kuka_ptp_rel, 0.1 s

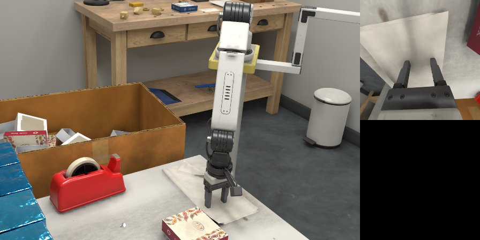R joints -4 72 75 0 32 -38, 626 34 764, 0 0 -100, 67 -74 0, 43. Camera 1634 124 1497, -88 -18 -44, -22 97 5

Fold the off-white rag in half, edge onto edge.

PTP_REL {A1 0.01, A2 -0.10, A3 -0.06, A4 -0.07, A5 0.29, A6 0.24}
GRIP(42.8)
